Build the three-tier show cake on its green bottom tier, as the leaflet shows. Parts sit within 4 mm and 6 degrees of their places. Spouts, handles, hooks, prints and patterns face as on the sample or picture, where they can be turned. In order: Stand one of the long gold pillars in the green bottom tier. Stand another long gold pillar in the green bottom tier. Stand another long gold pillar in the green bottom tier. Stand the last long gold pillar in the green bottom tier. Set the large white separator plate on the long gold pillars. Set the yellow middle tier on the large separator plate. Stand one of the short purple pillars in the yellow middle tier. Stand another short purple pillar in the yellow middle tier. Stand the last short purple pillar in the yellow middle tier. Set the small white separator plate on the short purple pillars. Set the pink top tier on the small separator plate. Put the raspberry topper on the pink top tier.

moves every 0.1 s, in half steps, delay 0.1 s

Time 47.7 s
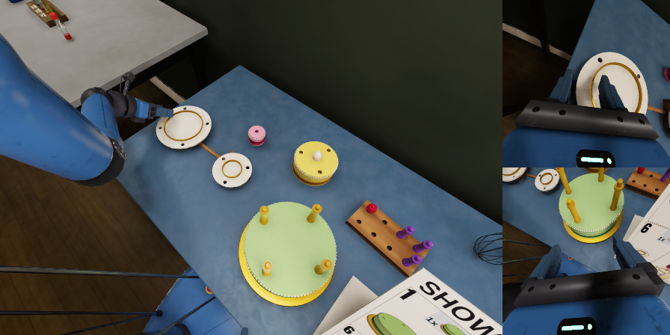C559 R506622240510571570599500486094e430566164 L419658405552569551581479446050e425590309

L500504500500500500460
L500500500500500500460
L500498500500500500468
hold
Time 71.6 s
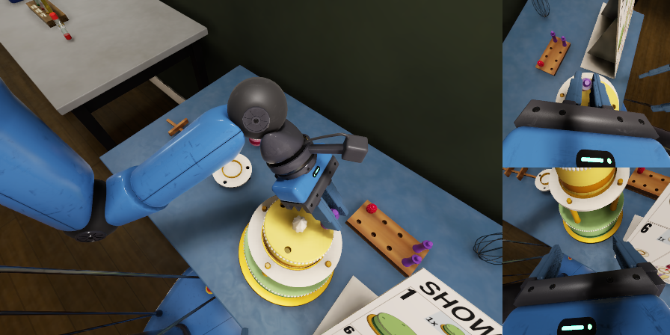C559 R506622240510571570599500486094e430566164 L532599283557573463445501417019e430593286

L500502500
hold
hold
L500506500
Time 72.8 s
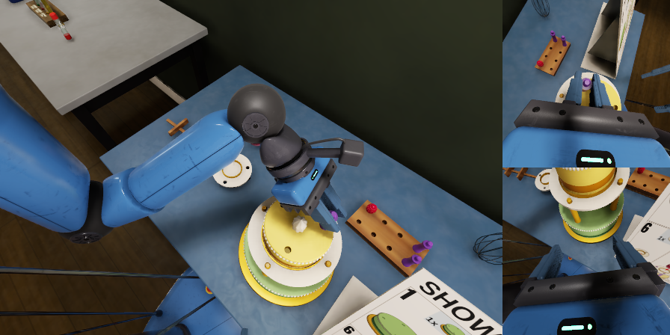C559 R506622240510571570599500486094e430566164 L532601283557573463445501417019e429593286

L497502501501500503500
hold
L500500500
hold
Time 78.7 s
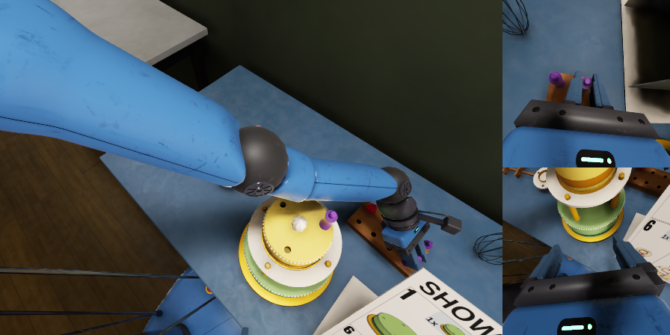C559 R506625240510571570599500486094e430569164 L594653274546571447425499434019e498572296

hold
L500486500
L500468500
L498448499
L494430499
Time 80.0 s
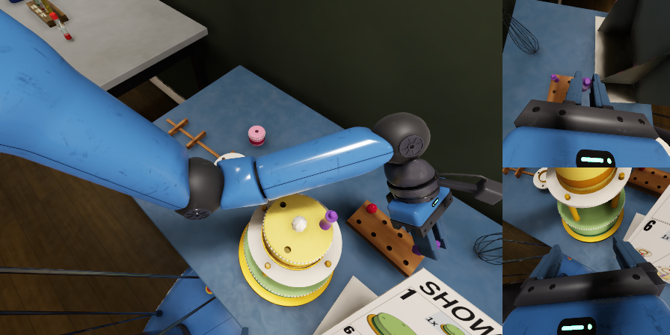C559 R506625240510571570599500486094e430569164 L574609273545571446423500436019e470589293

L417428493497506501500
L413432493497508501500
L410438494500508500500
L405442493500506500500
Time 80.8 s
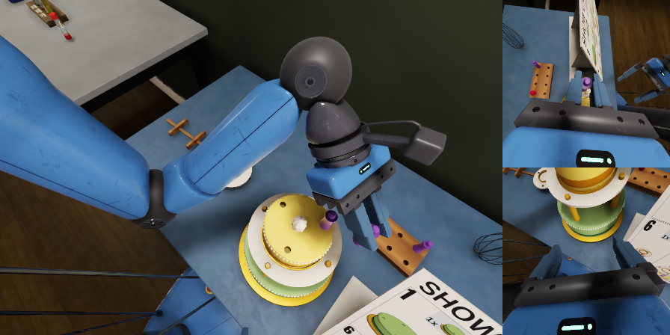C559 R506625240510571570599500486094e430569164 L533583271541571443419500441019e449595291

L423510495
L450528497500504500500
L475528499
L492518497
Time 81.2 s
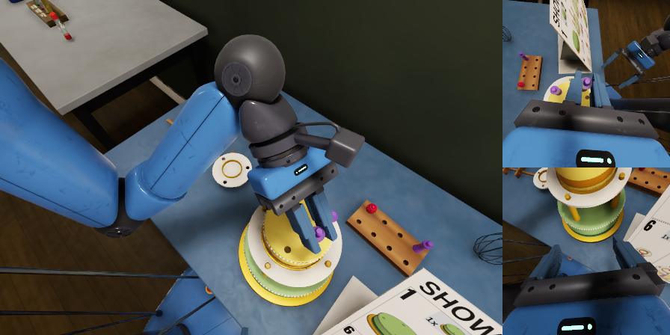C559 R506625240510571570599500486094e430569164 L519586270539571441417499444019e436596288

L501512498
hold
hold
hold
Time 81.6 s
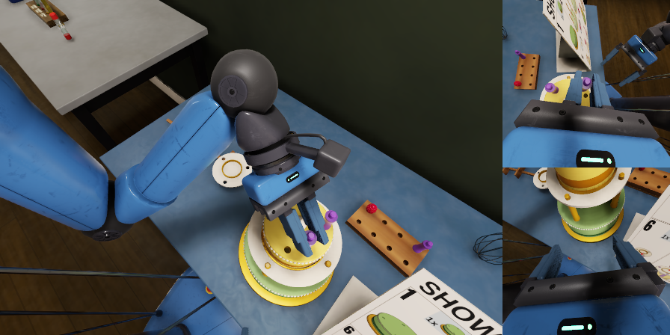C559 R506625240510571570599500486094e430569164 L518588270539571441417499444019e435596287

hold
L500500500
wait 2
L489508503
L480518506
L478528505498500499500
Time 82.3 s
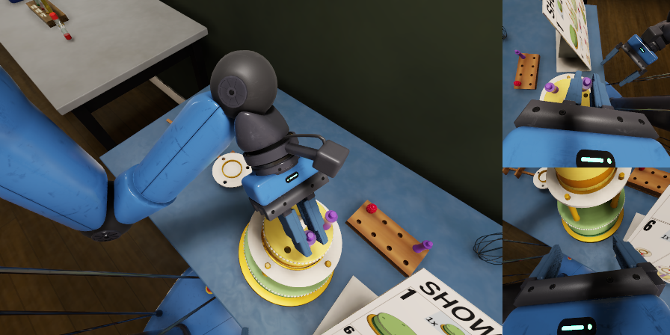C559 R506625240510571570599500486094e430569164 L517590271539571441417499444019e432596286

L479534503
L486532503
L496526502
L500522500
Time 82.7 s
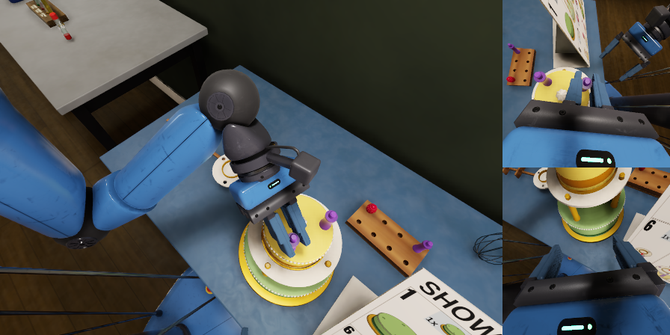C559 R506625240510571570599500486094e430569164 L513596271539570441417499444019e425595284

L501518498
L500510500
hold
hold
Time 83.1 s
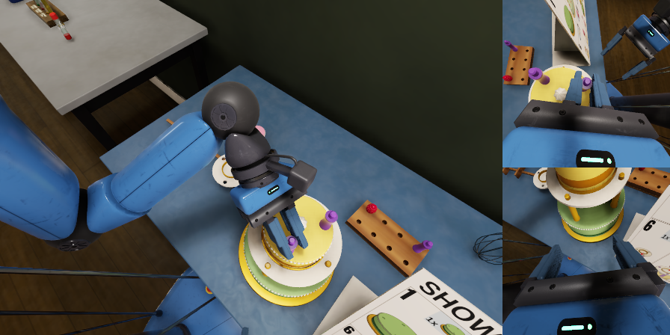C559 R506625240510571570599500486094e430569164 L513599271539570441417499444019e423595283

hold
L500506500
L500510500
L500512500
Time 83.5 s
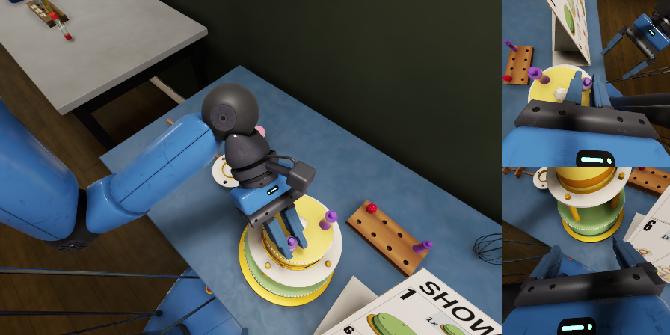C559 R506625240510571570599500486094e430569164 L513600271539570441417499444019e423595283

L500514500
L500512500
hold
hold
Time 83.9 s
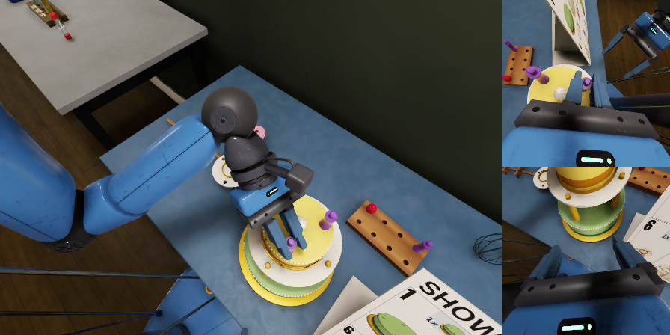C559 R506625240510571570599500486094e430569164 L513601271540570441417500444019e422595283

L502506501501500503518
L502502501
hold
L501498498
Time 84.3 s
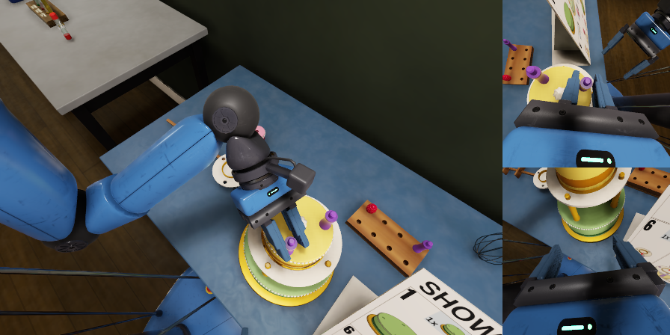C559 R506625240510571570599500486094e430569164 L514601271539570441417499444037e422595283

hold
hold
hold
hold
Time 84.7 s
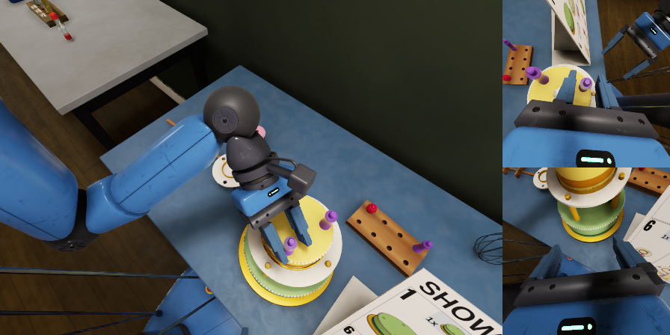C559 R506625240510571570599500486094e430569164 L513601271539570441417499444037e423595283

hold
hold
L500484500
L502464501
L515442502
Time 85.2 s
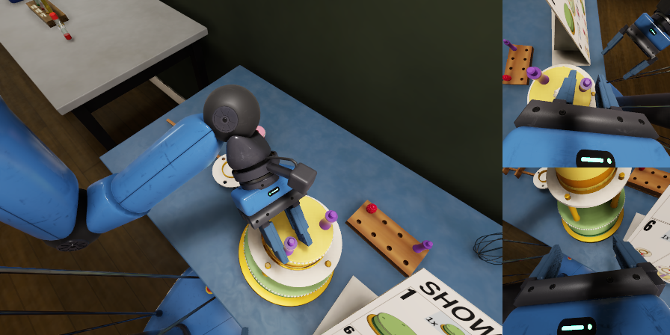C559 R506625240510571570599500486094e430569164 L513598271539571441417499444037e425595284

L533432504500496500500
L561446507500494500500
L585470510500492500500
L599496512500490500500
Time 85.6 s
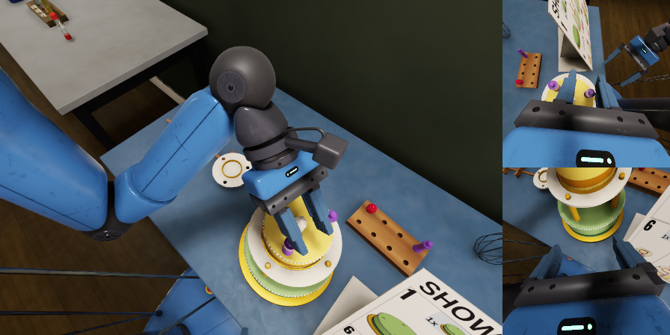C559 R506625240510571570599500486094e430569164 L523586272541571442419499442037e443596290

L605516513500488500500
L604532515500488500500
L600540513501490498500
L598548513501490498500
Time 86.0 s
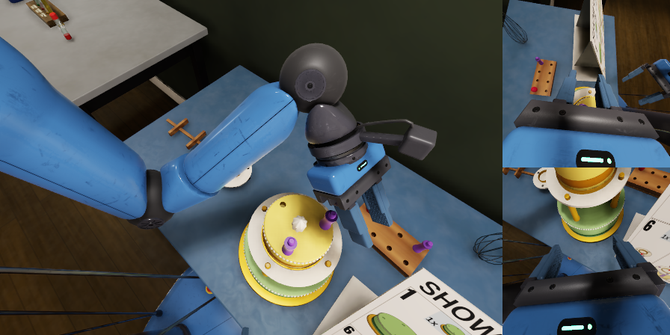C559 R506625240510571570599500486094e430569164 L546591275545571445424498435037e457594292

L598554513501488498500
L595558514501488498500
L593562513501490498500
L590564514501490498500
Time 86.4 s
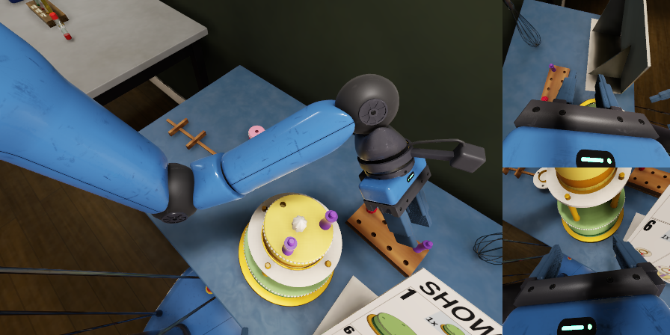C559 R506625240510571570599500486094e430569164 L568602278549571449429499430037e468590294

L587566512501490498500
L584570512501490498500
L583574514500490500500
L580578512500490500500
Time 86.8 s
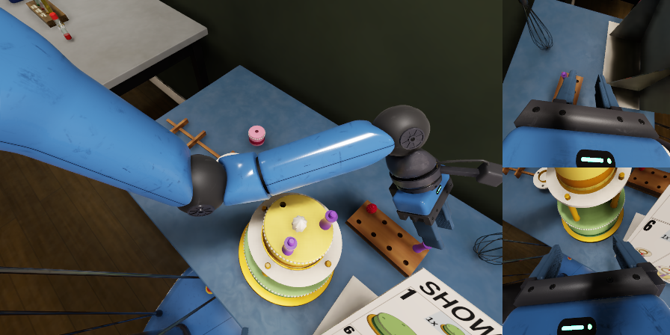C559 R506625240510571570599500486094e430569164 L587617280553571453434499425037e480585295

L575578511501490498500
L557570510503492499500
L538558507503494499500
L518540504
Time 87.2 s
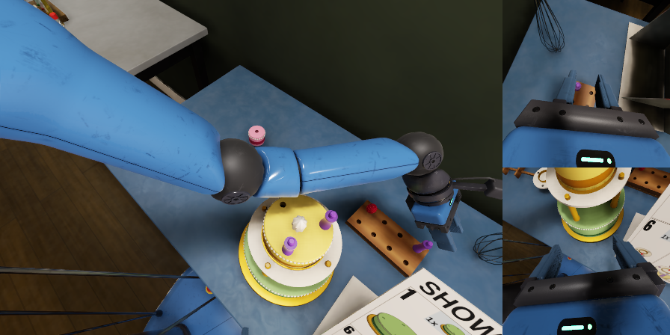C559 R506625240510571570599500486094e430569164 L602632282555571456438499421037e493576296

L505524503
L501512503
L500506500
hold
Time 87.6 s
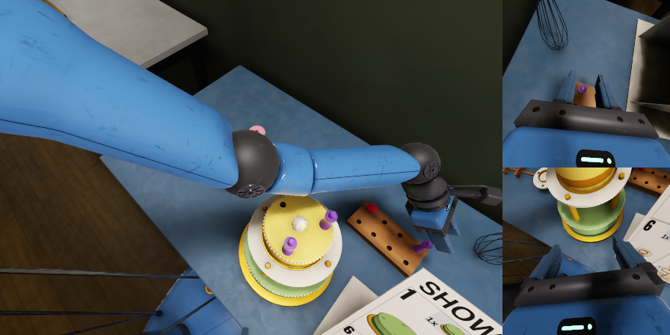C559 R506625240510571570599500486094e430569164 L604637283556571457439500421037e495575297

hold
hold
R500504500 L499504502
R500516500e501516498 L499516502e500518500
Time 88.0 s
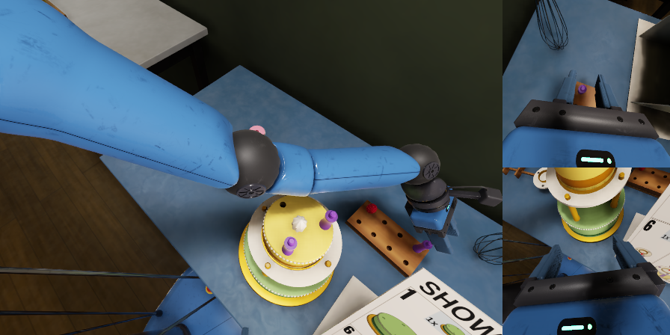C559 R506626240510571570599500486094e430569164 L604638283556571457439500421037e495575297

R500528500e501530498 L500528500e498532499
R500528500e498532499 L498530499e498536499
R500518500e500520500 L500518500e498522499
hold
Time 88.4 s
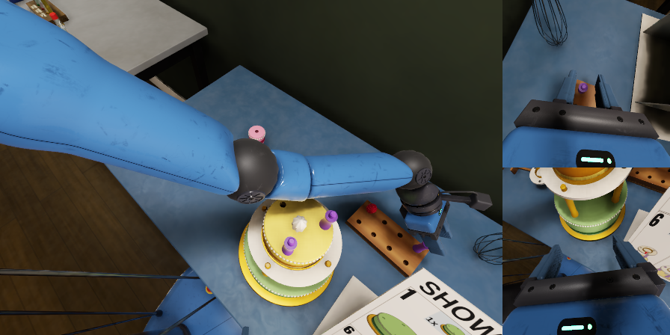C559 R506631240510571570599500486094e430575164 L604643283556571457439500421037e495581296

hold
hold
L500500500
hold
hold
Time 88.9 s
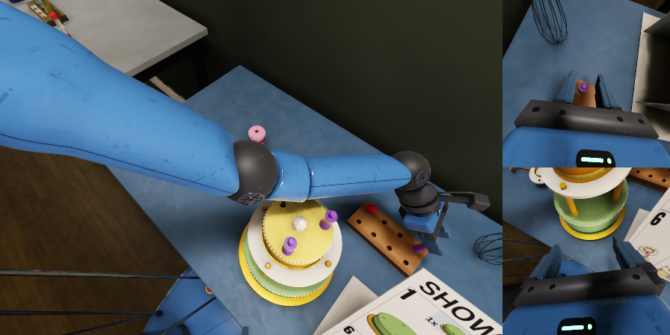C559 R506631240510571570599500486094e430575164 L604643283556571457439500421037e495581297

hold
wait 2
L500514500
L499530502
L499538502
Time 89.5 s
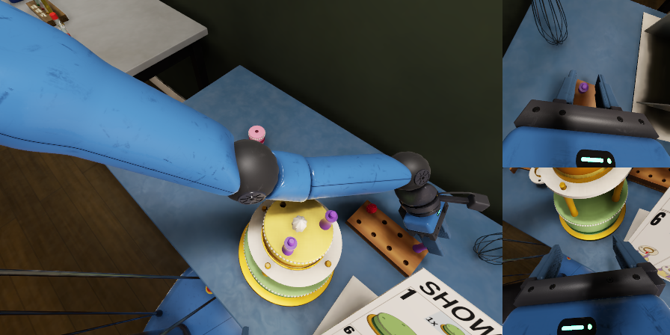C559 R506631240510571570599500486094e430575164 L604645283556571457439500421037e496580297

L500538500
L500528500
L500516500500498500463
L500508500
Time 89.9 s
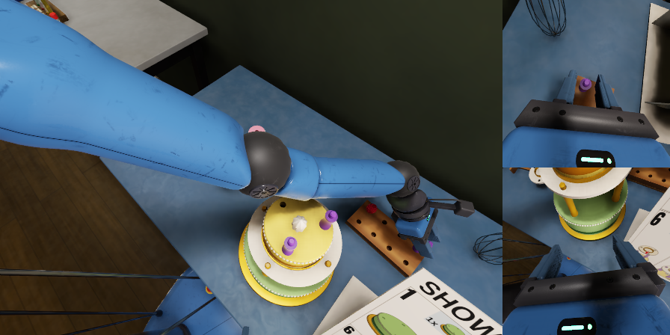C559 R506631240510571570599500486094e430575164 L604652283556571457439500421037e500576297

L498504499
hold
hold
hold
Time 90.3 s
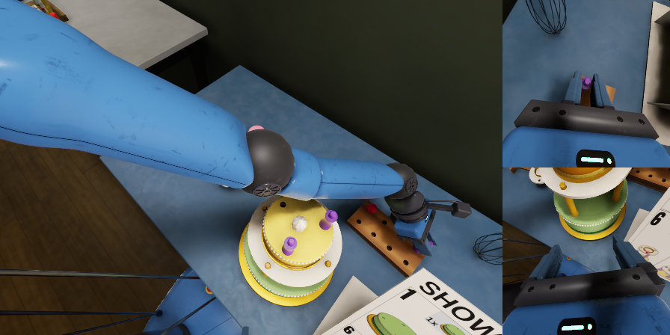C559 R506631240510571570599500486094e430575164 L604653283556571457440500420019e500576297

hold
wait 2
L500486500
L499470502
L491456504
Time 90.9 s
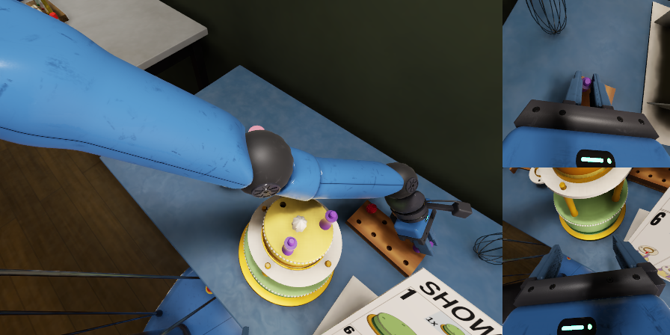C559 R506631240510571570599500486094e430575164 L604651283556571457440500420019e498578297

L481446507500498500500
L464436516498494499500
L449430522498492499500
L439428526500490500500
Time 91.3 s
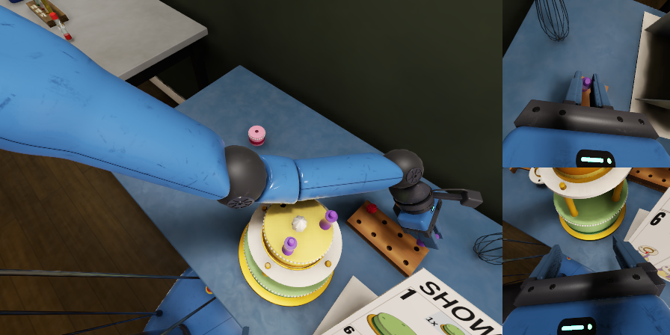C559 R506631240510571570599500486094e430575164 L598639286558571459442500418019e484589296

L435426528500490500500
L434428530500490500500
L436432531500488500500
L445444525500490500500
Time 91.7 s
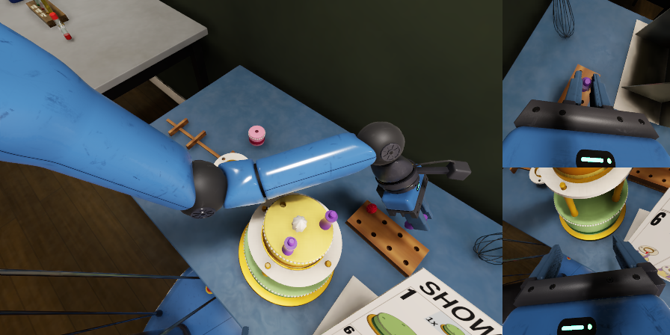C559 R506631240510571570599500486094e430575164 L584623292561571464449500414019e469596295

L459458517500494500500
L477474511
L489486507497498501500
L493494503
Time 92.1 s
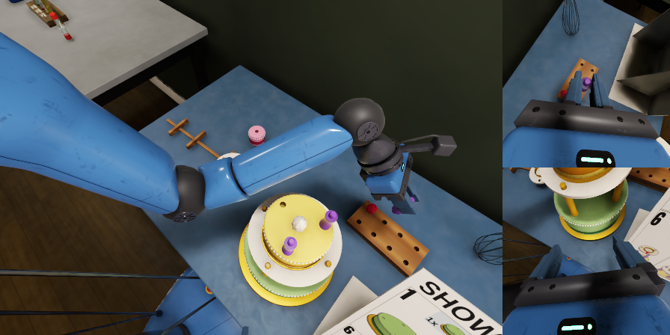C559 R506631240510571570599500486094e430575164 L576615296563571467453500412019e465597295

L497496501
hold
hold
B499501499
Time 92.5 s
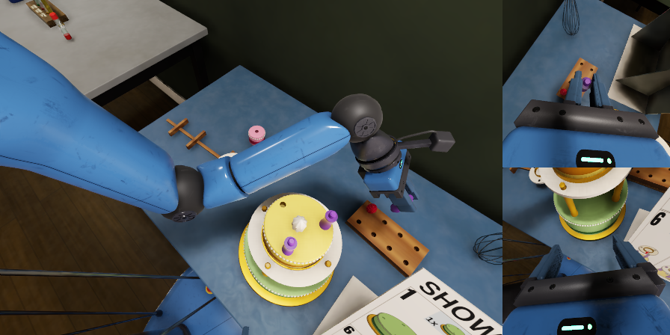C559 R506631240510571570599500486094e430575164 L575614296563570467454499411019e465597295

B496506498
B491515496
B486525493
L491496506 B482532491
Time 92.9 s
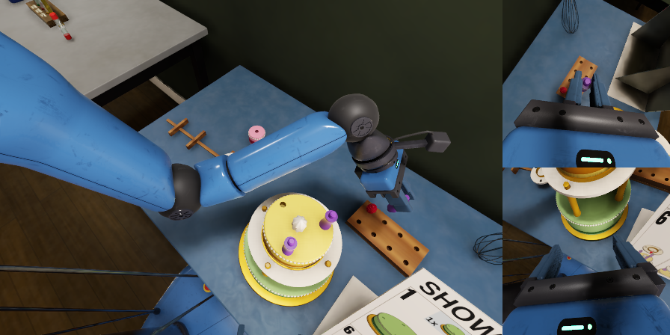C559 R501632242510571570599501485094e423575168 L571614297562571466453499412019e460597299

B480536490
B479537490
B480536490
B481533490
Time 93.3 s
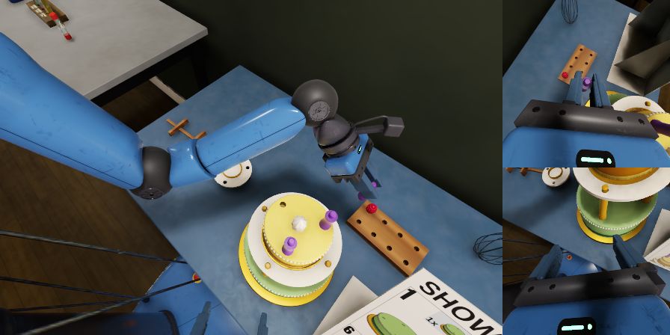C559 R484631252513571569598500482094e406575178 L556614305561570464450499413019e446597308

L505502496502500501500 B484527492
B489519494
B494511497
L504500497
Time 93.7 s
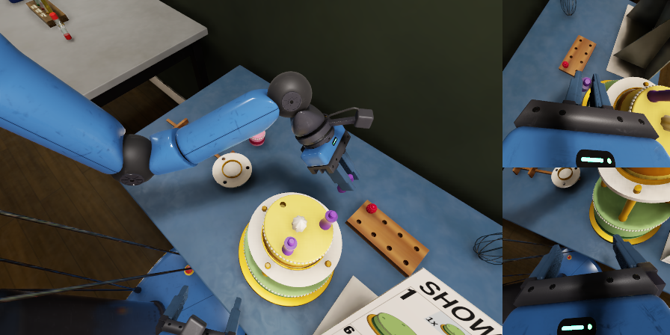C559 R475631257514571569598500480094e395575185 L548614308561570463448500414019e438597314

hold
hold
hold
hold
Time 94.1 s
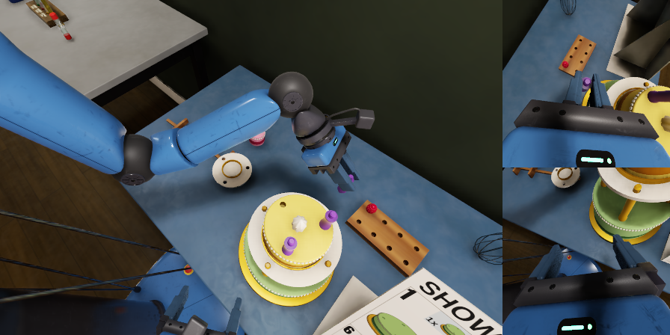C559 R477631256514571569598500480094e396575185 L549614307560571463448500414019e439597314

hold
B500500500
hold
hold
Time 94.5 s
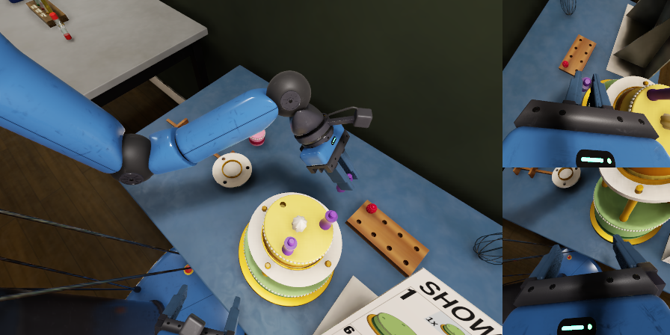C559 R476631256514571569598500480094e396575185 L548614308561571463448500414019e439597314

hold
hold
L488488496
L475476491
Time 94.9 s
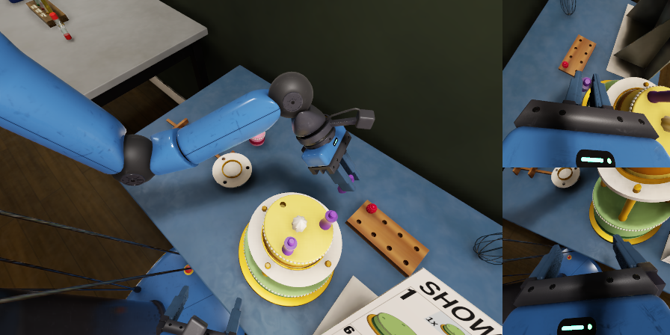C559 R476631256514571569598500480094e396575184 L548613307560571463448500414019e438597314

L458458482500502500500
L444442472500504500500
L436434468
L431430468500504500500
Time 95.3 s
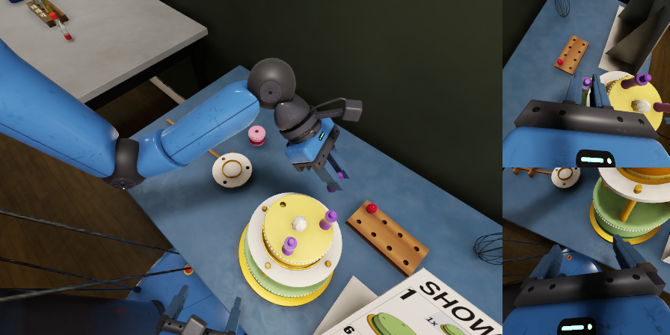C559 R476631256514571569598500480094e396575185 L537601302560571463447500415019e433599312

L430430469499504502500
L436434470499504502500
L450448475
L464462483
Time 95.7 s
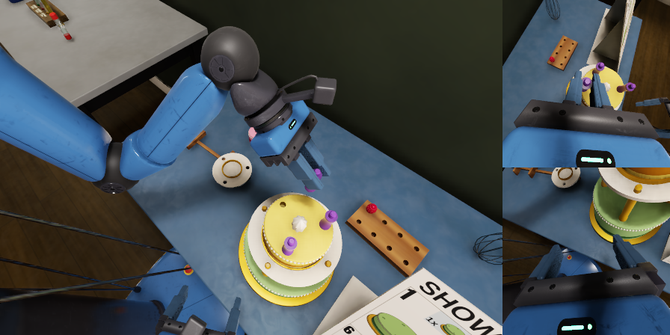C559 R476631256514571569598500480094e396575185 L523588296559571461445500416019e430600311

L478476490
L488486493500502500500
hold
L498496499
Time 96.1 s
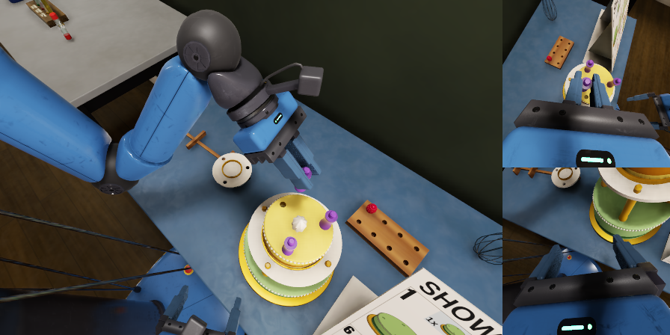C559 R476631256514571569598500480094e396575185 L519584294559571461445500417019e430600310

hold
hold
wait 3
L488512498
L478528495
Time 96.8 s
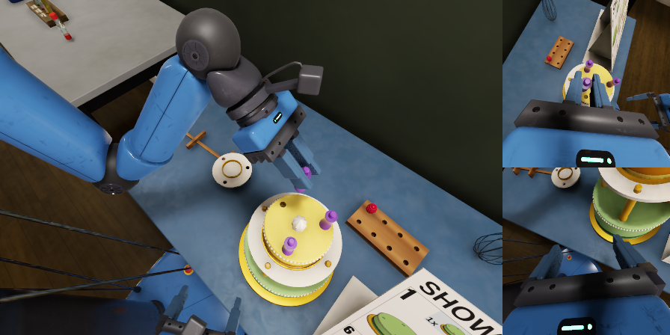C559 R476631256514571569598500480094e396575185 L519584294559571461445500417019e428600310

L473544495
L475552496498500499500
L484546496
L494534499
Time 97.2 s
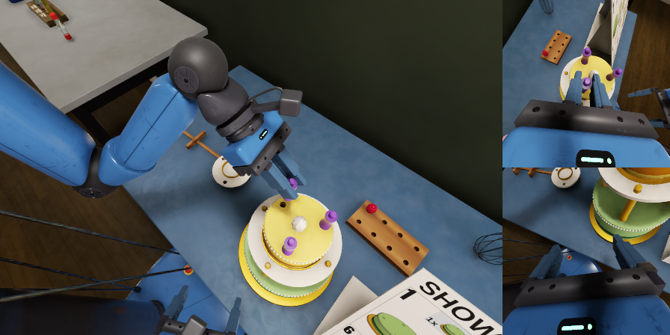C559 R476631256514571569598500480094e396575185 L514594293559570460445499417019e416602309

L500526500
L502522501
L500514500
hold
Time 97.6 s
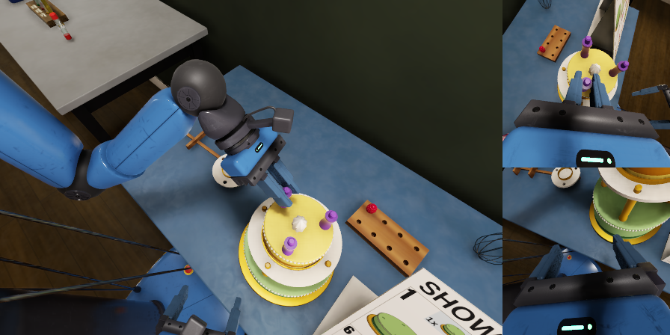C559 R476631256514571569598500480094e396575185 L514599293559570460445499417019e412602308

hold
hold
L500506500
L503510499
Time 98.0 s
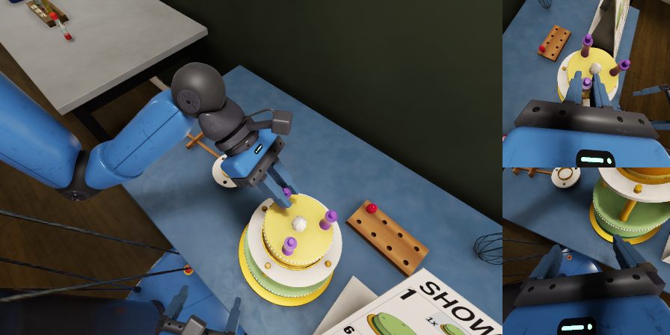C559 R476631256514571569598500480094e396575185 L513600293559570460445499417019e412602308

L503514499
L500514500
L500512500
hold
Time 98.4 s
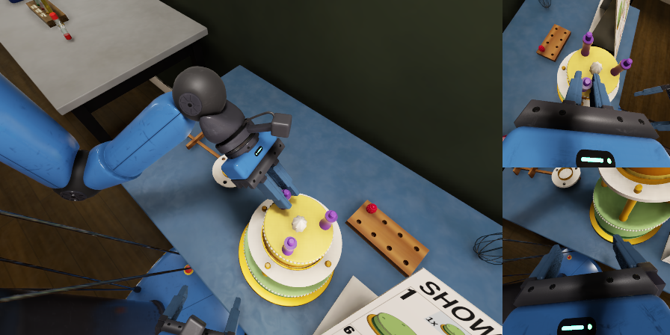C559 R476631256514571569598500480094e396575185 L514601293560570460445500417019e411602308

hold
L502506501501500503518
L502502501
hold
hold
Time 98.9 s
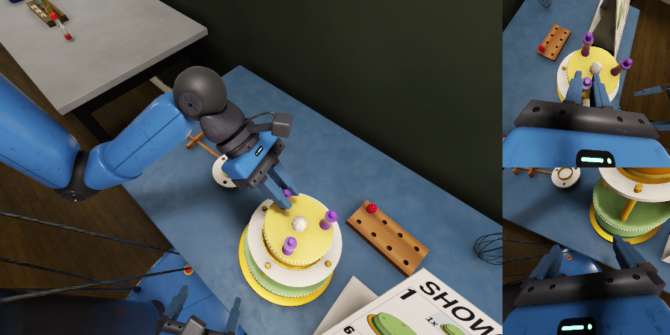C559 R476631256514571569598500480094e396575185 L514601293559570460445499417019e412602308

L500500500
hold
hold
hold
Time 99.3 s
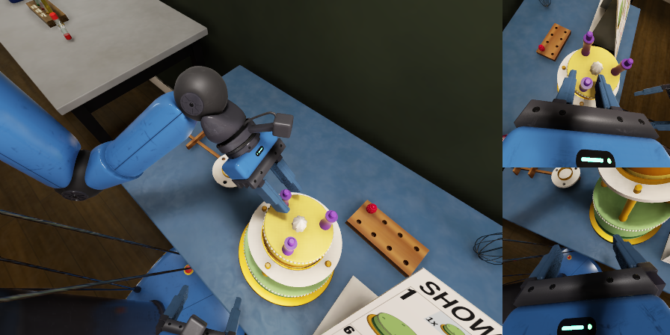C559 R476631256514571569598500480094e396575185 L514601293559570460445499417037e412602308

hold
L500484500
L499466502
L496448507500502500500
L489440517500504500540
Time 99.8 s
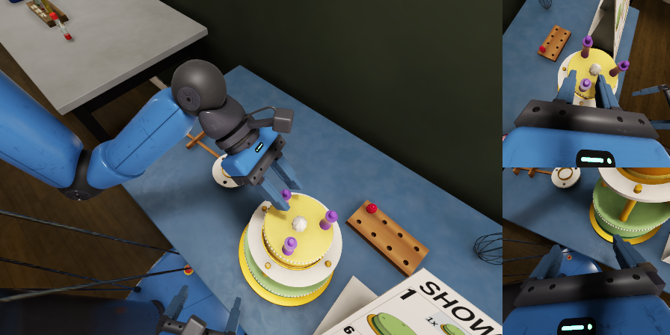C559 R476631256514571569598500480094e396575185 L513596294559570460445499417037e416602309

L480458533500506500540
L471490546500506500540
L463526557500508500540
L458554566500510500540
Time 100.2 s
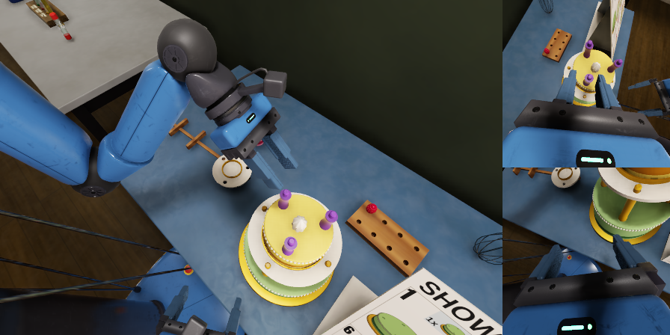C559 R476631256514571569598500480094e396575185 L508590302557570458441499419045e416602310

L456570565500510500528
L461576561502510501500
L463580557502510501500
L464582555500508500500
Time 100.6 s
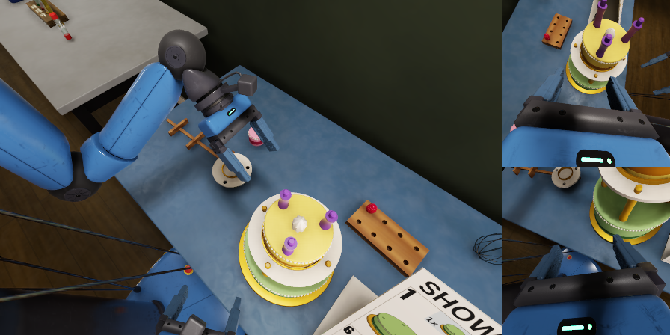C559 R476631256514571569598500480094e396575185 L499606316553570453435500424080e407602306

L466584555500508500500
L467586553502508501500
L465584552502508501500
L465586552502506501500
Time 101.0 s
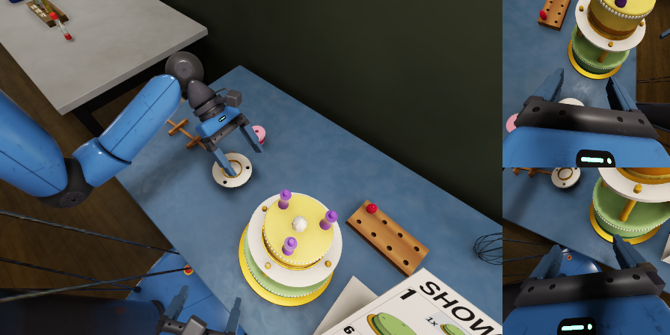C559 R476631256514571569598500480094e396575185 L491624328551570450430499429080e406602303

L468586551502506501500
L470582547502508501500
L475568539502506501500
L480552528502504501500
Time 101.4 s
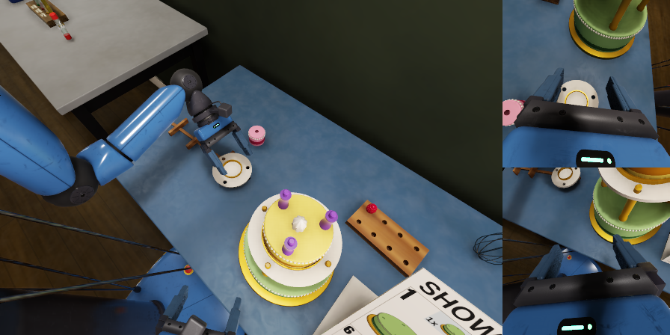C559 R476631256514571569598500480094e396575185 L484643338548570447426499433080e409602306

L488532518
L494516508
L498508504
L499504502
